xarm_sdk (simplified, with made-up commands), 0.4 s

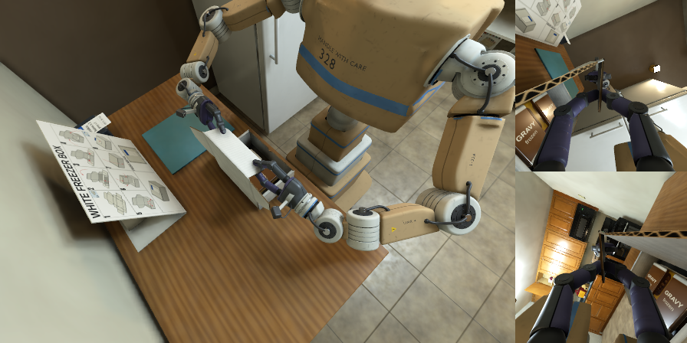R 472 -123 1033, 12 99 10, 33 5 -94, 0, tips 0 -3 145, 0 9 145. L 473 31 1032, 10 -99 10, -34 5 94, 0, tips 0 4 145, 0 -8 146. Base. Camera 634 282 1574, -25 -39 -89, -75 66 -8
right.set_servo_cartesian([472.0, -123.3, 1032.6, -84.1, -18.8, -8.7])
right.set_gripper_position(0)
right.move_thumb(0.0, -3.5, 144.6)
right.move_index(0.0, 9.0, 144.9)
left.set_servo_cartesian([472.8, 30.6, 1031.7, 84.2, -19.0, 7.9])
left.set_gripper_position(0)
left.move_thumb(0.0, 4.2, 145.2)
left.move_index(0.0, -8.2, 145.6)
base.move(0.0, 0.0, 0.0)

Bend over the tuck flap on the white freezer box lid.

right.set_servo_cartesian([470.3, -124.6, 1031.8, -84.4, -16.3, -8.5])
right.set_gripper_position(3)
right.move_thumb(0.0, 25.4, 123.5)
right.move_index(0.0, -31.6, 113.8)
left.set_servo_cartesian([469.9, 31.1, 1032.0, 84.6, -16.7, 7.8])
left.set_gripper_position(2)
left.move_thumb(0.0, -26.4, 122.8)
left.move_index(0.0, 34.4, 111.9)
